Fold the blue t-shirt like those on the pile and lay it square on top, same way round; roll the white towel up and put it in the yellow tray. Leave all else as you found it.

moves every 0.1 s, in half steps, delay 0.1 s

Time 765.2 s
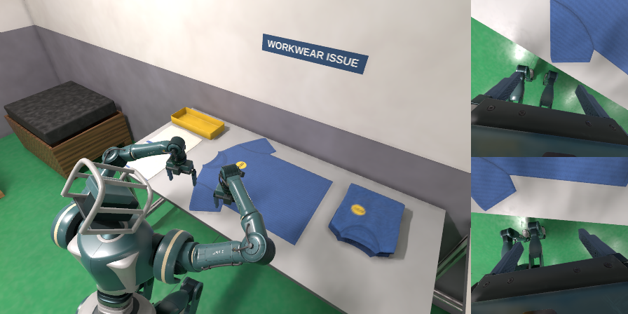C541 R494731429501600500595499470110e516686358 L437732470500600500595500470110e365699475

hold
B501498498
B504493491
B507486483
B511480475
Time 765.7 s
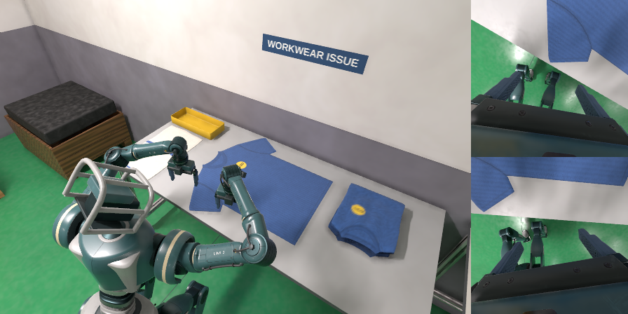C541 R497731428501600500595499468110e517686357 L441732469500600500595500468110e368699476

B514474468
B516470463
B517467459
B517466457
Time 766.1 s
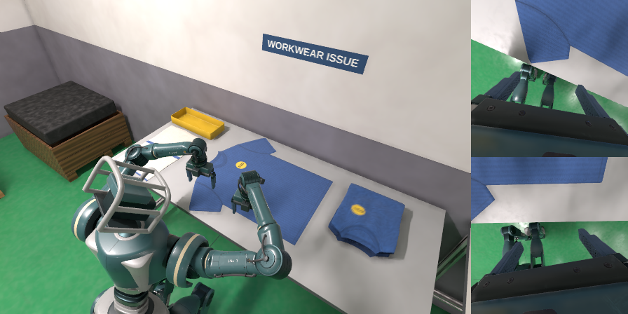C541 R515731419501600500591499459110e526686348 L463732466500600499591500459110e389699479

B517466457
B517467460
B515470464
B513475468
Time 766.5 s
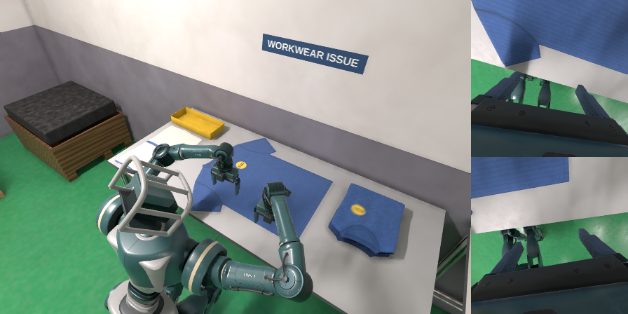C541 R536731405500600500585499448110e538686333 L490732458500600500585500447110e418699481

B510480475
B507487483
B504493491
hold
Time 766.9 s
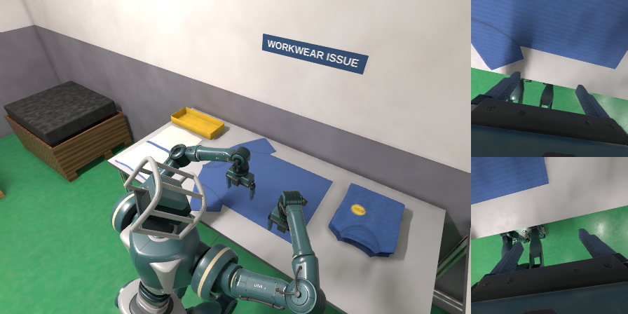C541 R546731396500600500581500442110e544686323 L505732453500600500581500442110e437699480

hold
hold
hold
hold
R507492513508500494500 L475492529507500496500e459472516
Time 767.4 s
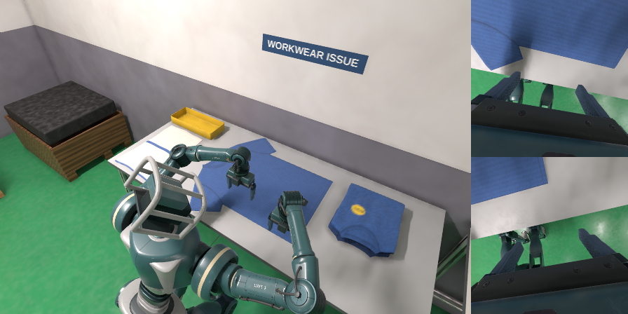C541 R546731396501600500581499442110e544686323 L505732453500600500581500442110e438699480

R516486527517500488500 L449484556514500491500e419448530
R516480532518500487500 L438480568515500487500e409460535
R518482531518500487500 L439480566514500488500e416482533
R520482531518500487500 L439482566515500490500
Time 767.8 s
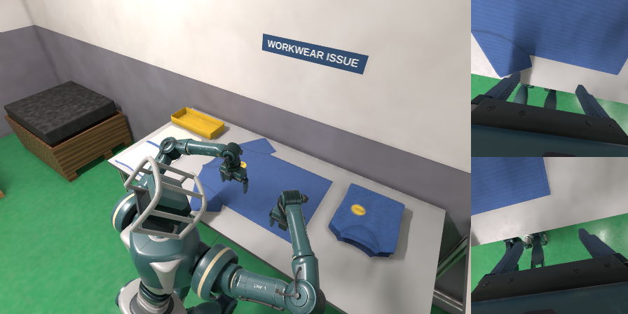C541 R549728402508599510581499442110e544686322 L494729464507599509581499442110e420691487

R518482531521500487500 L439480566517500491500
R518482531521500487500 L441480565515500490500
R518482531518498487500 L442480566515500490500
R519482532518500487500 L441482568515498490500
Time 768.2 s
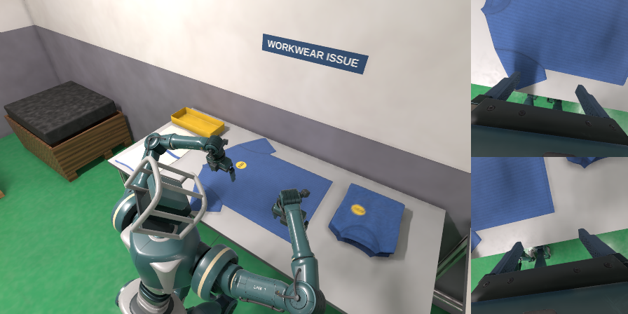C541 R553724407517596523581500442110e544686321 L483725477514597519581500441110e406692492

R518482531518500487500 L439482566515498490500
R518482531518500487500 L441480565517500488500
R518480531519500485500 L441478565517500488500
R518480531519500485500 L439480566517500491500e421514496
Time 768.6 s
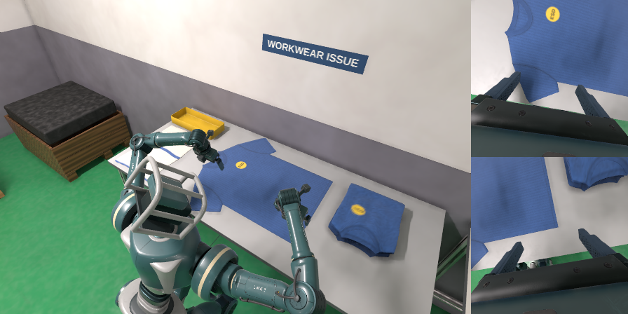C541 R557720414526590536581500442110e544686322 L470721492523592531581499442110e388695494

R516480529520500488500 L439482566517500491500e422516492
R518480528520498488500 L441480565515498490500
R518480528518498487500 L442478566515498490500
R516480529518500487500 L442480566515500490500
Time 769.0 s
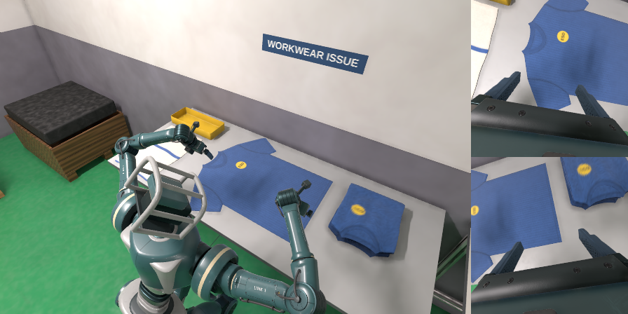C541 R561716421534580549582500442110e544687321 L457716506530586542581500442110e371699493

R515482528518500487500 L443482562515500490500
R510488518511500491500 L464488538
L489496512
hold
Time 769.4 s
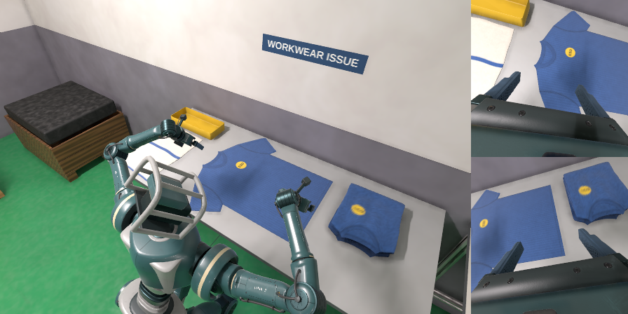C541 R564712426541571557582500442110e545687322 L446713519536579550581500442110e359704490

hold
R506516503499512507496 L500518506496486499496
R513534507497526514492 L502534510489474497492
R514542511498530517500 L503540511486470497500
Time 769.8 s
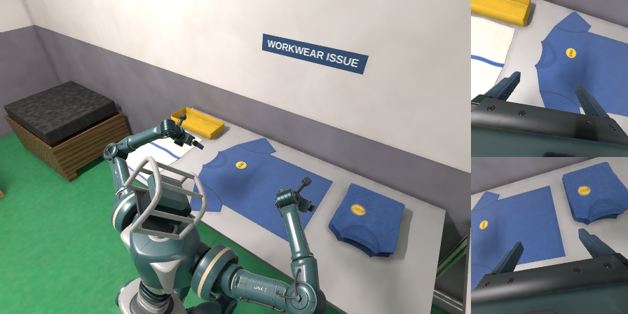C541 R565714427542573554578502437103e544685324 L446715519532580550585498448102e361705491

R513542510498530517496 L500538511486470497496
R513540507496530518500 L500540511486470497500
R511540508496530518495 L502540510486470497495
R513540510498530517500 L502540510486470497500e517496505
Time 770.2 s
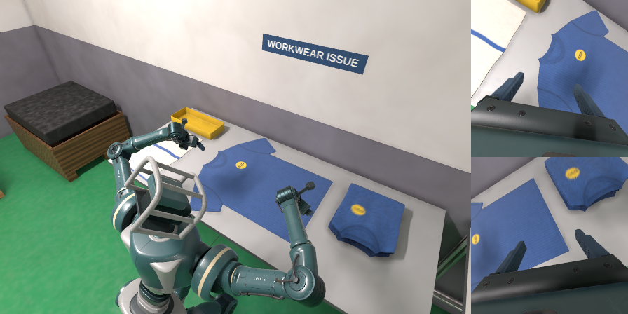C541 R568722429543579544563509423098e544680330 L446723522524584548594492466098e363706492

R513540510498530517496 L502540510484470496496e514500505
R511540508498530517500 L502538510484470496500
R511540508498530517496 L502540510486470497496
R511540508498528517500 L503538511486470497500
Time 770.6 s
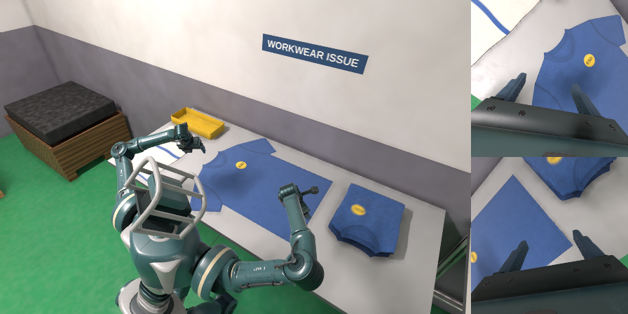C541 R570731431541585533542514410089e544676339 L446731524515589542599488490089e367706494

R511540508496528518496 L504538510486470497496
R510538510496530518500 L503538508486470497500
R510538510498530517496e511506541 L502538510486470497496
R510538510496530516500e518518536 L502538510486470497500
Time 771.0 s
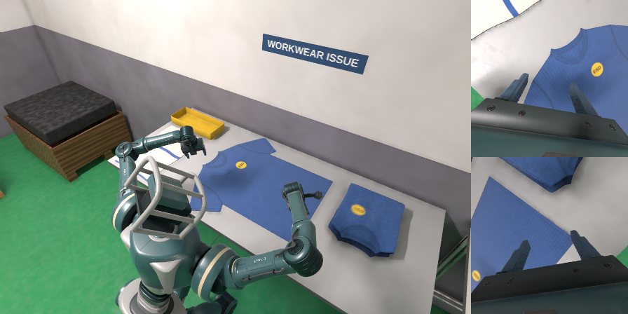C541 R573740433535591522518516403081e545675348 L447740526508593535598486515081e371708495

R510540510498530517496e522526535 L503538508486470497496
R510540510498528517500e518522534 L503538508486470497500
R510538510498528517495e512518537 L503538508486470497495
R509538511498530517500e514524535 L503538508486470497500
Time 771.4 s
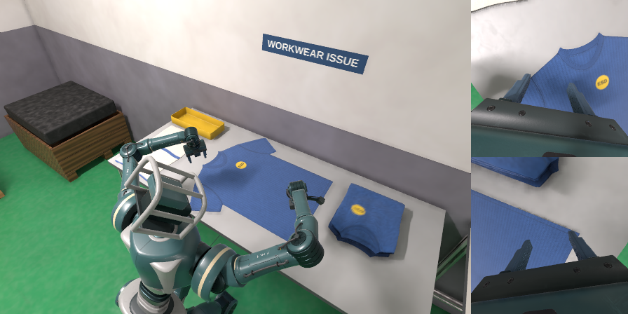C541 R575750435526596512491514401069e550680358 L448749528502597524590488541069e375711497

R509538511498530517496e518532531 L503540508486470497496
R509538511498530517500e516530532 L506538508486470497500
R509538511498530517496 L506538508486470497496
R509538511498528517500 L503538508486470497500
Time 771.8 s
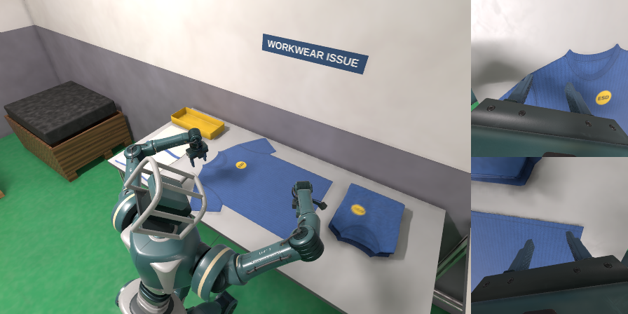C541 R577757437516599505470510405064e553685363 L449757530500599515580492560064e378714498

R509538511498528517496 L503538508486470497496
R510538513498530517500 L506536508486470497500
R509536511497528514500 L506534508489472497500
R504522507497516509500 L504522504493484499500
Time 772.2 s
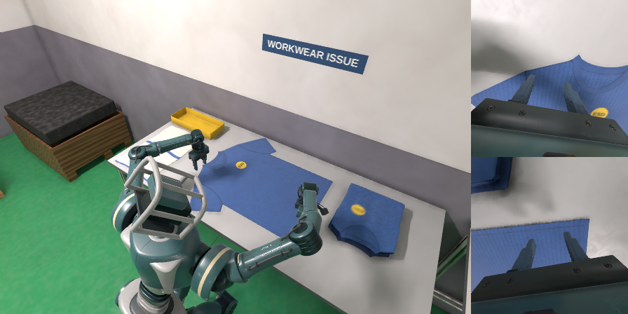C541 R579765439504600501448503414056e554691371 L450765532499600503564498577056e381717499

R501506501500506503500
hold
hold
hold
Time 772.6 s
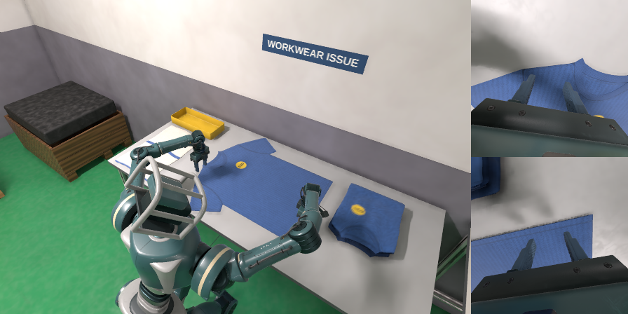C541 R580768440500600500442500419056e555693373 L450768532499600500558500581056e383719499

hold
L497500500
hold
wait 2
R500520500 L506520497
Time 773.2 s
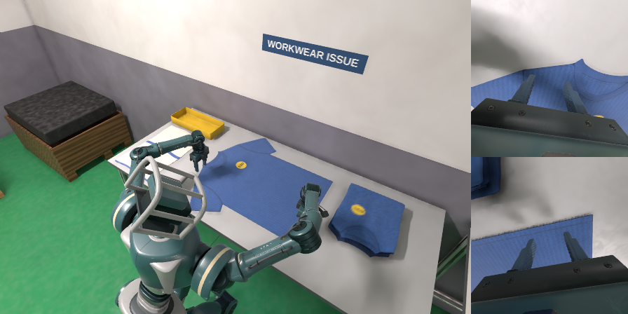C541 R580768440500600500442500419056e555693373 L450768532500600500558500581056e382719499

R500542500 L510542493
R501552499 L513550493
R501546499 L510546493
R500534500 L504534496
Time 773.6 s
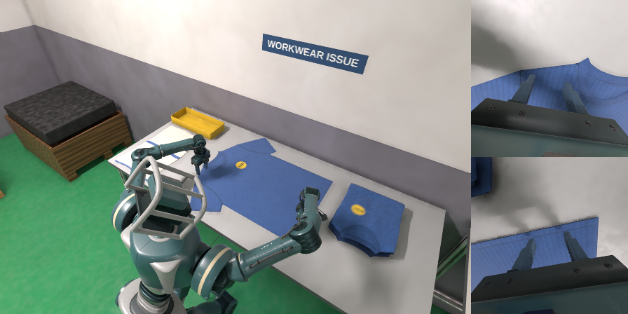C541 R580775440500600500442500419056e556695374 L452775531499600500558500581056e383721500

R500522500 L501522499
R500514500 L500514500
R500512500 L500514500
R500514500
